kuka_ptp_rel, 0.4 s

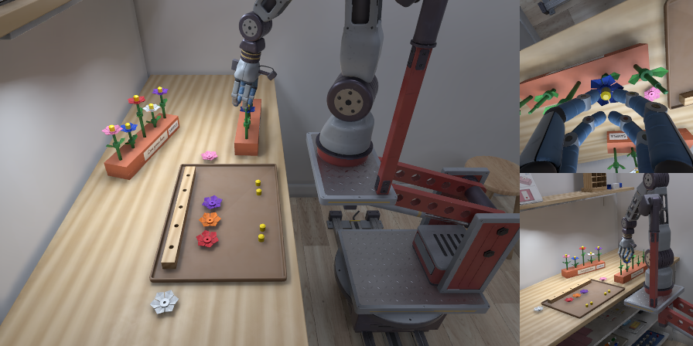R joints 24 0 142 2 28 -97, 618 -134 142, 17 -5 -98, 31 95 0, 17, tips 18 -16 147, 18 17 147, -18 10 146, -18 -8 146. Torso joints 358. Base. Camera 576 927 658, -1 -80 -60, -100 1 1

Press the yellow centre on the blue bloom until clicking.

PTP_REL {A1 0.01, A2 -1.75, A3 -1.03, A4 -0.18, A5 2.80, A6 0.20}
GRIP(19.2)
SET_thumb({thumb_x 0.0, thumb_y 2.2, thumb_z 0.1})
SET_index({index_x 0.0, index_y -2.7, index_z 0.0})
SET_middle({middle_x 0.0, middle_y 3.5, middle_z 0.0})
SET_ring({ring_x 0.0, ring_y -5.4, ring_z 0.0})
